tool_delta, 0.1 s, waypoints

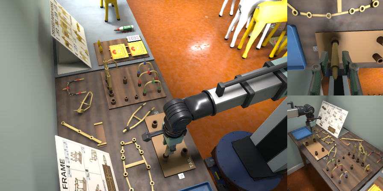R 115 756 348, 0 100 0, -29 0 96, 31. Base. Camera 884, 2 79 62, 100 -3 0

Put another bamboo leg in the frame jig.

R500500494500500500500 B499500500
